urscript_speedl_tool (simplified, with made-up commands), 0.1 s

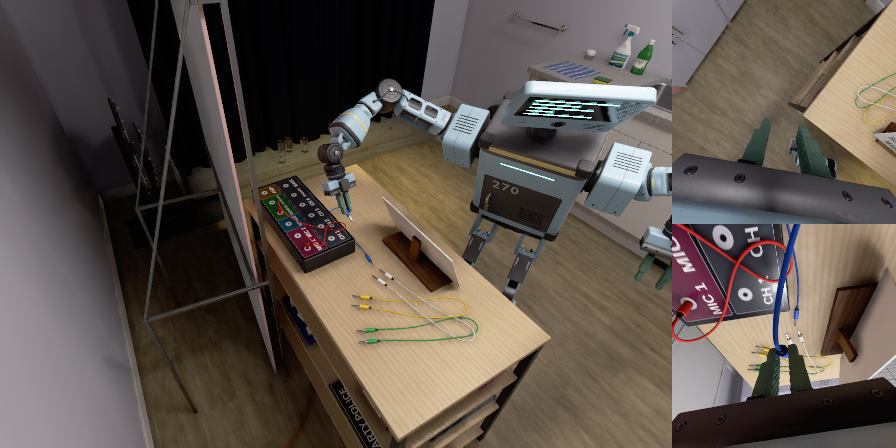R 37 889 1082, 27 88 -38, 81 1 59, 13. L 761 731 621, -15 97 -21, -82 0 58, 33. Base. Camera 1086, 0 66 75, 100 0 0

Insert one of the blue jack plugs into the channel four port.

right: speedl(in_tool([0.202, 0.000, -0.132, -0.15, 0.90, -0.46]), a=5)
right: rq_move(255)
left: speedl(in_tool([0.000, 0.000, 0.000, 0.00, 0.00, 0.00]), a=5)
left: rq_move(178)
set_base([0.000, 0.000, 0.00])
